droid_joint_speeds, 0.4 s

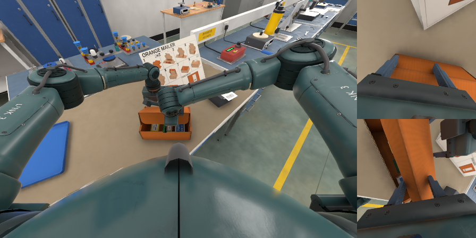R joints 93 9 -110 104 59 -75 15, 453 26 937, 47 0 -88, 88 -2 47, 58. L joints 82 16 -103 57 92 -72 41, 577 115 868, 0 -2 -100, -1 -100 2, 90. Torso joints 438. Base. Head 0 52. Camera 104 0 1359, 62 0 -79, 0 -100 0

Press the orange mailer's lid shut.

[-0.10, -0.06, -0.14, 0.06, -0.34, -0.03, 0.24, 0.52, 0.00, 0.00, 0.00, 0.00, 0.00, 0.00, 0.00, 0.18, 0.000, 0.000, 0.000, 0.000, 0.00, 0.00]
